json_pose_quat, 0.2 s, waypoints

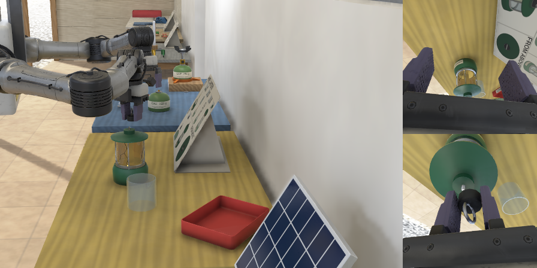R 438 -210 218, 0 0 -100, 80 -60 0, 30. L 525 70 258, 4 -15 -99, 86 -49 11, 94. Base. Camera 231 -1813 643, 25 92 -29, 97 -26 1
{"right": {"position": [0.438, -0.210, 0.218], "rotation": [0.000, 0.895, 0.446, 0.000], "gripper": 0.030}, "left": {"position": [0.525, 0.070, 0.258], "rotation": [0.075, 0.864, 0.498, -0.021], "gripper": 0.094}, "base": [0.000, 0.000, 0.000]}

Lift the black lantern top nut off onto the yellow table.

{"right": {"position": [0.473, -0.232, 0.210], "rotation": [0.000, 0.924, 0.382, 0.000], "gripper": 0.017}}
